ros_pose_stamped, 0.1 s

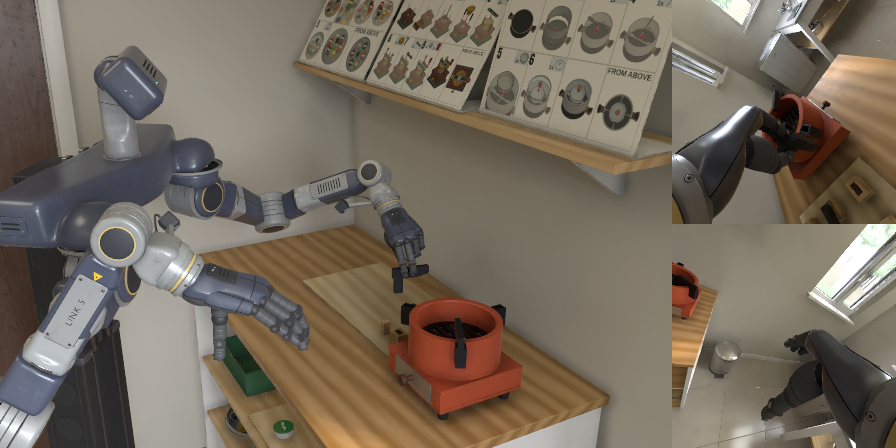R 395 -374 427, 22 10 -97, 95 18 24, 96, tips 15 -12 123, 21 106 124, 4 106 125, -13 107 122, -28 104 102. L 537 306 238, 28 -2 -96, -40 91 -14, 7, tips 15 -35 125, 24 -57 126, 7 -57 126, -10 -43 56, -22 -42 51. Base. Camera 658 -1204 929, -17 92 -36, 98 18 -1
right_pose: {position: {x: 0.3952, y: -0.3745, z: 0.4271}, orientation: {x: 0.629, y: 0.768, z: 0.111, w: 0.054}}
right_gripper: {position: 0.0960}
right_thumb: {thumb_x: 0.0149, thumb_y: -0.0121, thumb_z: 0.1231}
right_index: {index_x: 0.0211, index_y: 0.1057, index_z: 0.1242}
right_middle: {middle_x: 0.0039, middle_y: 0.1063, middle_z: 0.1253}
right_ring: {ring_x: -0.0125, ring_y: 0.1067, ring_z: 0.1216}
right_little: {little_x: -0.0281, little_y: 0.1044, little_z: 0.1022}
left_pose: {position: {x: 0.5374, y: 0.3058, z: 0.2379}, orientation: {x: -0.210, y: 0.967, z: -0.041, w: 0.136}}
left_gripper: {position: 0.0075}
left_thumb: {thumb_x: 0.0150, thumb_y: -0.0346, thumb_z: 0.1248}
left_index: {index_x: 0.0237, index_y: -0.0571, index_z: 0.1256}
left_middle: {middle_x: 0.0067, middle_y: -0.0569, middle_z: 0.1261}
left_ring: {ring_x: -0.0102, ring_y: -0.0427, ring_z: 0.0556}
left_little: {little_x: -0.0220, little_y: -0.0421, little_z: 0.0508}
base: {forward: 0.0000, left: 0.0000, turn_left: 0.000}

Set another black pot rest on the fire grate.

right_pose: {position: {x: 0.3948, y: -0.3747, z: 0.4270}, orientation: {x: 0.629, y: 0.768, z: 0.111, w: 0.055}}
left_pose: {position: {x: 0.5414, y: 0.2976, z: 0.2453}, orientation: {x: -0.133, y: 0.980, z: -0.051, w: 0.136}}
left_gripper: {position: 0.0000}
left_thumb: {thumb_x: 0.0146, thumb_y: -0.0476, thumb_z: 0.1208}
left_index: {index_x: 0.0227, index_y: -0.0518, index_z: 0.1238}
left_middle: {middle_x: 0.0055, middle_y: -0.0503, middle_z: 0.1230}
left_ring: {ring_x: -0.0104, ring_y: -0.0430, ring_z: 0.0553}
left_little: {little_x: -0.0216, little_y: -0.0421, little_z: 0.0508}
base: {forward: -0.0001, left: -0.0001, turn_left: 0.000}
